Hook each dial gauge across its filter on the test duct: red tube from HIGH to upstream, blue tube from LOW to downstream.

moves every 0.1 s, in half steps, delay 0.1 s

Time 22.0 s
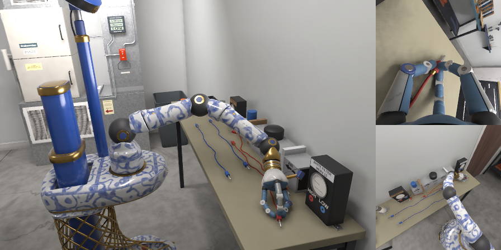C521 R563655424491554417411458482008t500487646i506503643m488510646e506588517

R500496500
R500486500i494497497
R500474500500496500500
R499470501500484500500
R497474500500470500500
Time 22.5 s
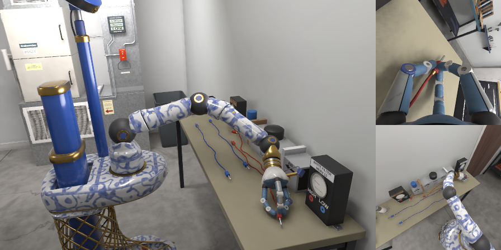C521 R563652424492554416411458481007t500487645i505503642m488509646e505586517

R496480502500458500500i495497497m511487492
R494486500501452501500
R494488500500450500500
R496490499500450500500t500511494i494497496m513487491
R496490499500450500500
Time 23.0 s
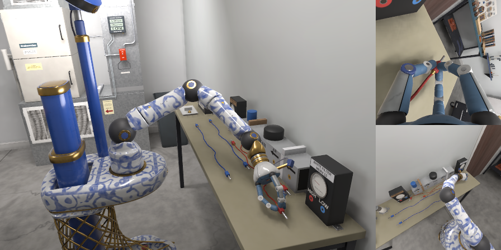C521 R563647424524554420425458449007t500487646i505503642m487509646e499573526

R496490499501450501500t500511495m512486491
R497490500503448500500
R497490497501448499500t500513493i493496495m514485489
R497490497500448500500t500515492i491495494m516484488
R497490497500450500500i491495494m517484487
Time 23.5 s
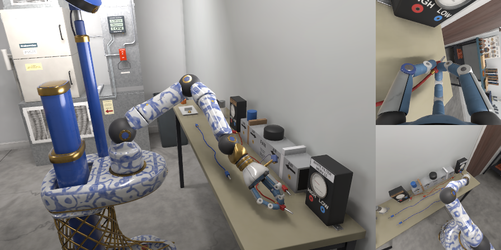C521 R563644424559555440457458420007t500487646i504503642m487508646e497569526

R498490496501450499500t500516492e507486439
R498490496500448500500e508492432
R498488496501448501500e506496425
R498488496501448501500e506500422
R498496496501448499500t499514492i493496495m515484488e507510420
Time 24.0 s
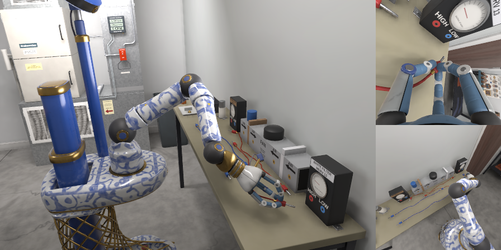C521 R563641425579555473499458409006t500487646i504502642m487508645e498566510

R499502499501448499500
R499506499500448500500i494497496m514484489
R499512499500450500500
R499520499501464501500t499515492m515484488e508536443
R499522501501480501500
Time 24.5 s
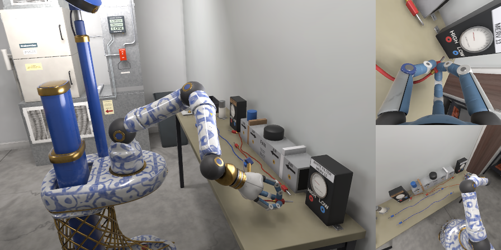C521 R562642426583554513540458419006t500487646i504502642m487508646e499570490

R499514501500492500500t499513493i497498498m514485490
Rt499511495i501500501m511487492
Rt499511495
R500500500t499511494
Rt499511494
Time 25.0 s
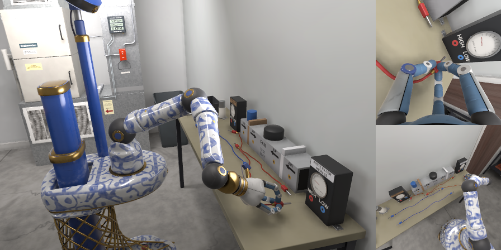C521 R562645426581555520547458422007t500486646i505503642m487508646e500574486

Rt499511494i501501500m510487492
Rt499511495i501501501
Rt499511495
Rt499511494m511487492
Rt499512494i500499500
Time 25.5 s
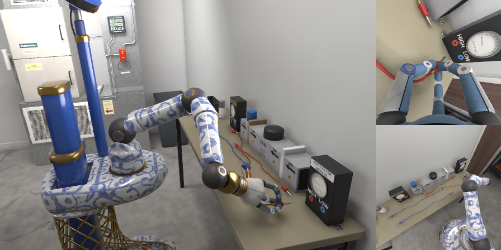C521 R562645427581555520547458422008t500486646i505503643m487508646e500574486

R503500500500498500500t499507497m507493496
R519500503500496497500t499507497i501500500m507492496
R533500505501494496500t499508496i499500499m508491495
R541500508501494496500t499510495i498499498m509489494
R546500509500494494500t500506497i501500500m506493496
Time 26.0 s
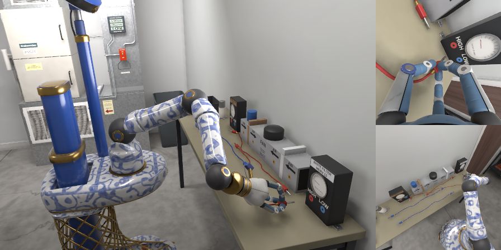C521 R566645427582553523549458424008t500486646i506503643m487508646e501575485

R543498509500494494500t499506497i503501501m505492496
R537498506501494496500t499508496i501500500m507491495e505520494
R529500504t500507497i499500500m507492496
R526500504t499508496i497499499m508492495
R520498505m508491495
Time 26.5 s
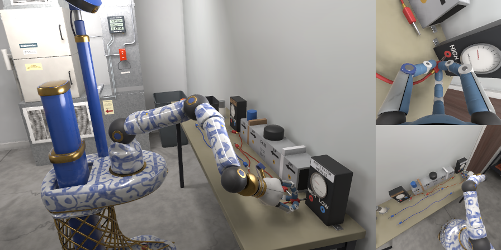C521 R577645429582550527551457426009t500486646i507503643m487509646e502580483

R517500505
R516500503t499508496i500500499
R511500502t499509496i498499499m510489494
R506500503t499511494i496498497m511488492
Rt499508496i499499500m509490494
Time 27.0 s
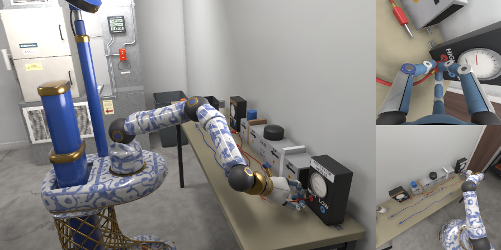C521 R581645430582550527551456426008t500487646i505503642m487509646e502581483

Rt499510495i497498499m510489493
Rt499511495i496498498m511488493
Rt499511494m511488492
Rt499510495
Rt499510495i497498498m510489493
hold
Rt499512494i495497496m512487491
R507500501t499518490i487492490m519483485
R513500501t499518489i486492489m521483484
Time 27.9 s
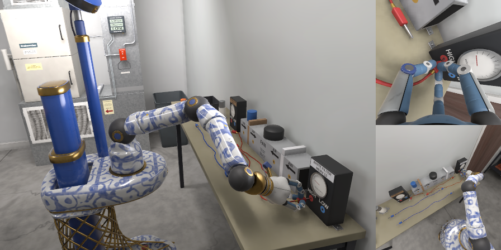C521 R582645430582550527551456426007t500487646i504503642m487508646e502581483

R519500503t499519489
R523500507t499521487i484491488m524482482
R527502508t499524485i481490485m527481478
R527502508t499526483i479489483m529479475
R532504510t499526482i480490483m530480475
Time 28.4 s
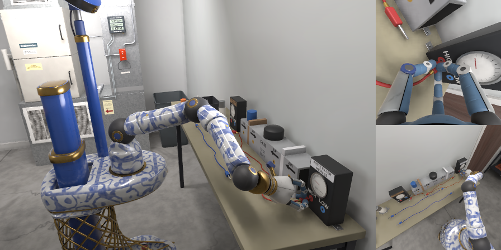C521 R585645430582550527551457426005t500487646i503501640m487507645e502582482

R533504511t500526483i480490483m532483475
R532506510i480490483
Rt500520489i484492488m525487483
R512504505t500507497i494497497m509495496
R504504504t500499500i501500500m499500500
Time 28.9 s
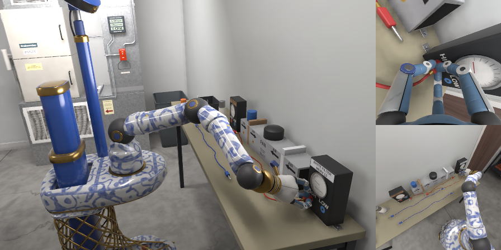C521 R587645431582550527551457426005t500486646i503500640m486506645e503583482

R503504503t500499500i501501500m499500500
R501502501t500499500i502501500m498501500
R499502501t500498499i503501500
R494500500t500495500i507504502m496502500
R486498498500506500500t500494500i510506504m495503501
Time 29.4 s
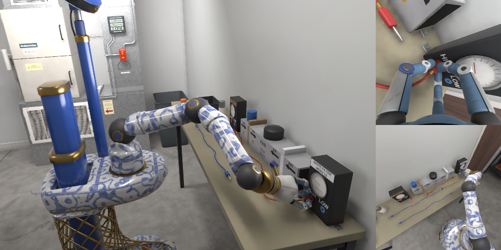C521 R587645431582550527551457426010t500484646i504501640m484508645e503583482

R476496497500514500500t500496501i511507505m494503501e502482528
R471496496500516500500i509506505m498502501
R474498496500514500500i506504503m501500501
R483500495500510500500m502500500
Ri502502501
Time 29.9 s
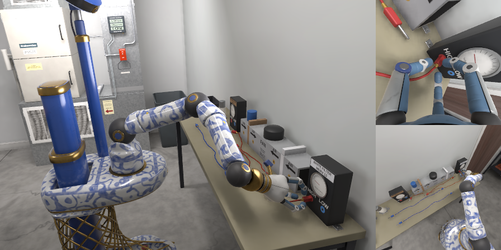C521 R581644430585550518542456420027t500478647i517509646m480511647e502578489

R500500500
hold
hold
hold
R483486501500498500500
R468474506500494500500
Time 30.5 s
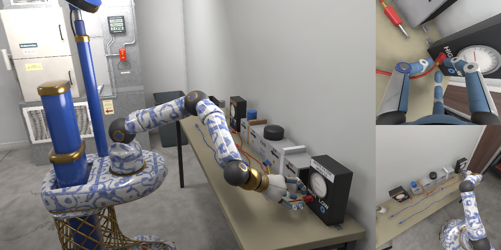C521 R580644430585550517542457420028t500478647i519511647m481511646e502577489

R456466528500484500500
R452470554500472500500e488470513
R453478582501462501500e493478520
R460488601500454503500e496482526
R468496611500452503500e497486530
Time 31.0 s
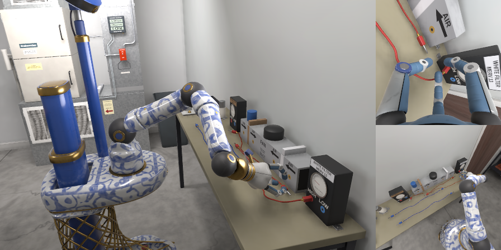C521 R568637444579550535559456432028t500478647i519511647m481511646e499570492

R471498613500452503500e498490533
R472500615500452503500e498492536
R474500616500450503500e498494538
R474500616500450503500e490482529
R474500616499450501500e487478529
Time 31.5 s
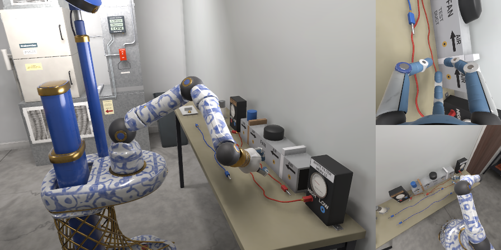C521 R559637476556552565583457464028t500478647i519511647m481511646e499566502

R472498615500452500500e487480529
R474500616500452503500e486478528
R472500618499452501500
R474500616499452501500
R478504617499452501500
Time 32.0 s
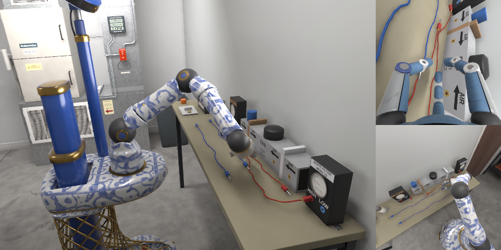C521 R551637508523553581590457503028t500478647i519511647m481511646e495560511

R485512616499452501500
R498522611499456501500e510532546
R507530600500460500500e516544542
R511532577500472500500
R514530556500484500500
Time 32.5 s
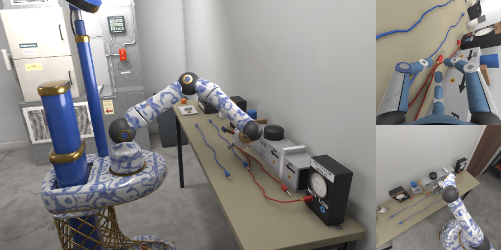C521 R548642538488554583582458539028t500478647i519511647m481511646e496566523

R512524538500492500500
R510518525
R505508512
R502502504
hold
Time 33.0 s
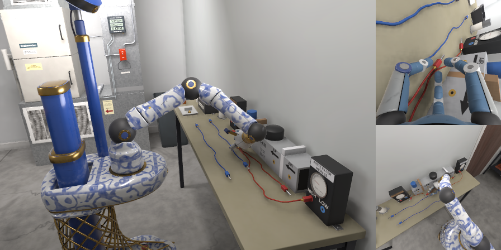C521 R551647545483555582580458544028t500478647i519511647m481511646e498572526

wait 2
R506504514
R513508528501502499500
R512512532
R510514528499502499500
R507516519
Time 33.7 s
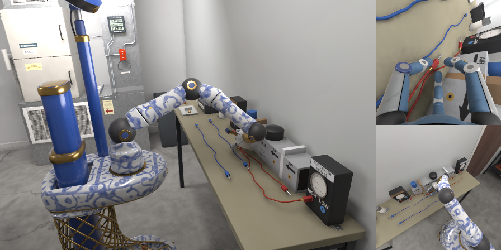C521 R553649550484554583580458543028t500478647i519511647m481511646e498573528

R502518510
R499518504
R500514503
hold
R499504501t500499500m497499501
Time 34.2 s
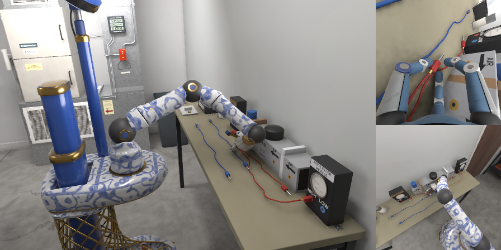C521 R554653553485555582580458542026t500479646i519511647m483512646e499576529

Rt500502500i497498500m499498501
Rt500504500i495497499m501497501
Ri495497500
Rt500504501i495497500m501496501
Rt500504500m501496501
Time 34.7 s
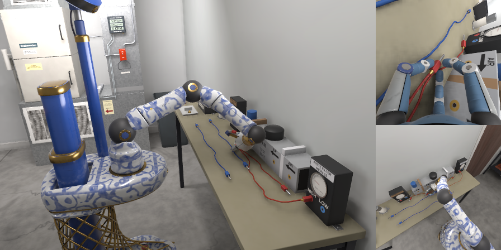C521 R554653553485555582580457542019t500482646i515509646m486511646e499576529

Rm502496501
Rt500505498i493496497m504495498
Rt500511495i486492492m512490493
Rt500516492i481489488m517487488
Rt500514493i487493492m514488490
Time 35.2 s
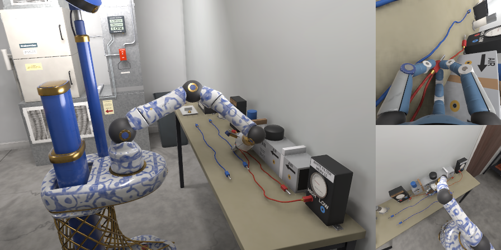C521 R553654553485555582580458542009t500486646i507504644m489510646e499576529

Rt500512494i492495495m512489492
Rt500510495i494496496m510490493
Rt500506498i499499500m505493497
R500498500t500505498i500499500m504494497
R500486500t500505498
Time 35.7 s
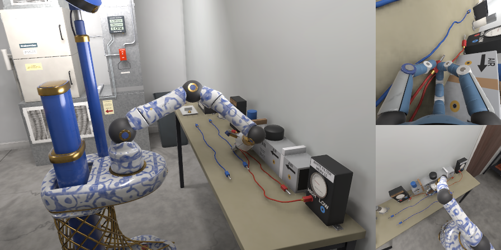C521 R553654553485555582580458542007t500486647i504503643m489510646e499576529

R499472499500504500500t500505498i501500501m503494498
R491458489500510500500t500504498m502495498
R484448475500518500500i501501501
R479444452500530500500i501501501
R478446426501542501500t500503499i502501501m501496499e457430488
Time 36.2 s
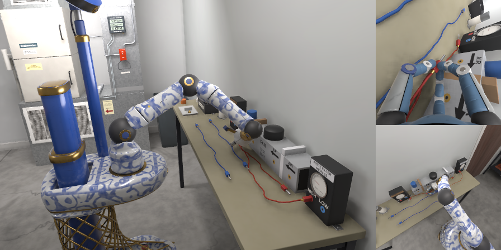C521 R552645551492555583583458536008t500486647i505503644m489510646e495567529

R485462406501548501500t500502499e466444481
R494482396500550500500i502501501e479460473
R501494391500550500500i502501501m501496499e487472470
R505498389500552500500e491480468
R505498392500552500500t500504499i500500499m502496499e494484471
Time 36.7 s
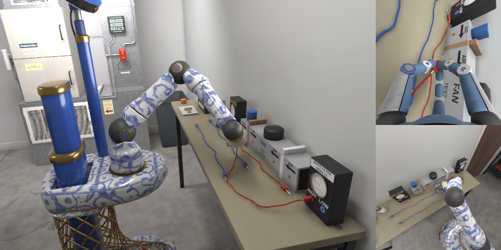C521 R550637525529554579590458496010t500485647i507504645m488510646e487554523

R504500394500550500500m503496498e494486473
R505500392500550500500t500504498i499499499e496490475
R505500392500552500500e497492479
R507502393499552501500t500503499i500500501m502497499e498494482
R508504395499552501500t500504498i499500500m504496498e501498484
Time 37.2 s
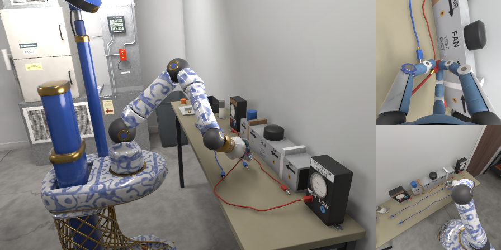C521 R553637494563554556578458453010t500486647i507504644m488510646e486550515

R510510396499552499500t500506498i497498499m506495497e506506487
R509518403499548499500t500505498i498499499m505495497e514512488
R510522420500540500500i499500500m503495498e516516491
R509522439500530500500t500503499i501501501m502496499e517518493
R508520459500518500500t500502499i502501501m501496499
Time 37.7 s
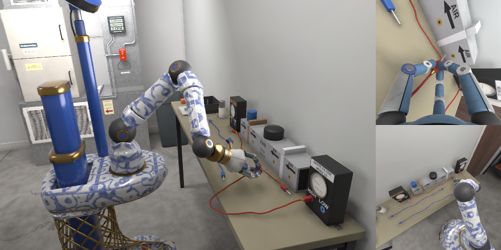C521 R556640466581554524550458424008t500486647i506503644m489510646e489552511

R507516471497508500500
R503510484497504500500t500502499i502501501m501497499
Rt500502499m501497499
Ri502501500
Rm501497499
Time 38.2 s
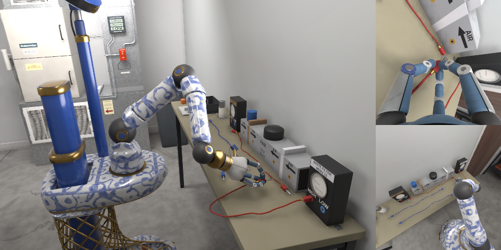C521 R557644459583554516543458420011t500485647i508505646m488510647e491556509

Rt500502499
hold
Rt500504498i498499499m504496498
Ri497498499
hold
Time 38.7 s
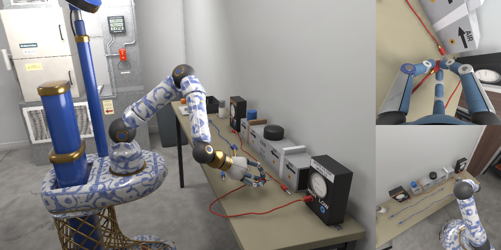C521 R557644459583554516543458420011t500485647i509505645m488510647e491556509

hold
R520498505500498503500
R542498510500494506500
R547500513499494507500
R546500512497494506500e510516509
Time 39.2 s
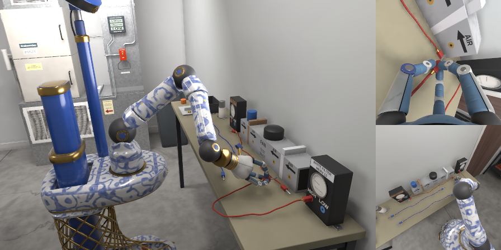C521 R563644461581557518546459421009t500486647i506504644m489510647e492556509

R542500510499494504500e512516508
R536500508e510512504
R527498506
R523498504
R519500503
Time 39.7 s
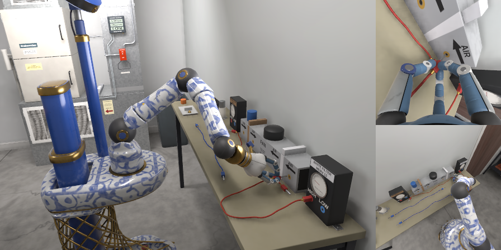C521 R572644463578559520550460423009t500486647i506504644m489510647e494560511

R514500502t500503499i501500500
hold
Rt500504499i499500500m504497498
Ri499500500
hold
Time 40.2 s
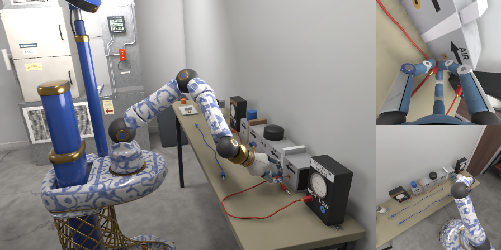C521 R575644463578559520550460423009t500485647i506504644m489510646e495560511

Ri501500500
Rt500502499i502501501m502497499
hold
Ri502501501m501497499
Rt500502499
R500500500m501498499
